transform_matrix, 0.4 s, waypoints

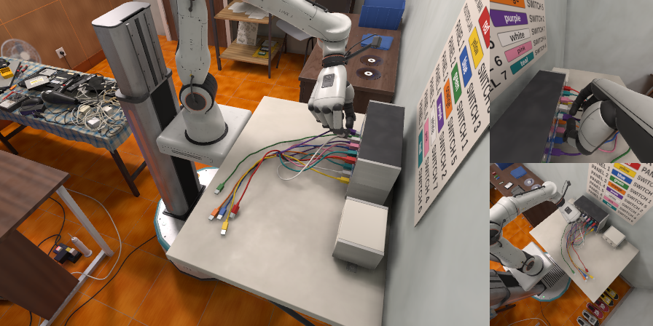R 573 -28 120, 45 -9 -89, -20 -98 0, 0, tips 24 53 154, 27 82 157, 9 64 89, -14 60 80, -31 59 73. Base. Camera 557 -735 698, -29 62 -73, 93 37 -5
matrix: 0.872 -0.199 0.447 0.573 -0.178 -0.980 -0.089 -0.028 0.456 -0.002 -0.890 0.120; gripper: 0.000; thumb: 0.024 0.053 0.154; index: 0.027 0.082 0.157; middle: 0.009 0.064 0.089; ring: -0.014 0.060 0.080; little: -0.031 0.059 0.073
base: 0.000 0.000 0.000

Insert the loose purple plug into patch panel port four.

matrix: 0.872 -0.199 0.447 0.576 -0.178 -0.980 -0.089 -0.029 0.456 -0.002 -0.890 0.119; thumb: 0.026 0.064 0.149; index: 0.029 0.069 0.149; ring: -0.014 0.061 0.080; little: -0.030 0.059 0.073
